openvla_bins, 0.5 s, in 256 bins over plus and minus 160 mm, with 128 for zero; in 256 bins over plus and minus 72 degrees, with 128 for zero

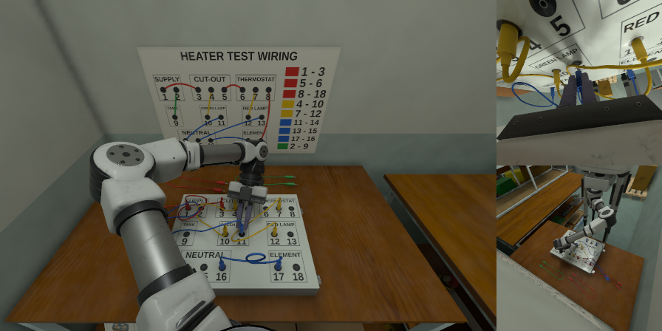R -18 176 612, -18 98 -3, 97 17 -19, 11. Base. Head 0 39. Camera 613, 0 -78 -63

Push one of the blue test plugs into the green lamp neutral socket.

128 134 133 128 128 128 0 128 128 128 128 128
